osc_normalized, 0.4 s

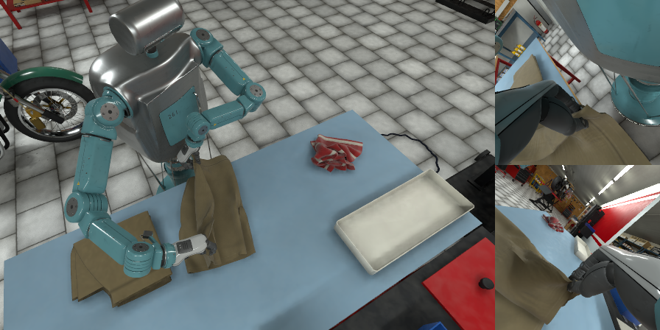R 555 -356 123, 22 29 -93, 55 75 37, 0, tips 15 38 125, 22 49 125, 5 48 125. L 267 -97 73, 14 25 -96, 45 85 29, 0, tips 15 -34 125, 22 -48 125, 5 -48 124. Base. Camera 830 -514 956, -35 48 -81, 83 56 -2

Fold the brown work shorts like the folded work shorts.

[-0.137, -0.196, -0.196, 0.094, -0.077, -0.048, 1.00, 0.000, 0.000, 0.000, 0.000, 0.000, 0.000, 0.000, 0.000, 0.000, -0.050, -0.079, -0.097, 0.079, -0.047, -0.046, 1.00, 0.000, 0.000, 0.000, 0.000, 0.000, 0.000, 0.000, 0.000, 0.000, 0.000, 0.000, 0.000]
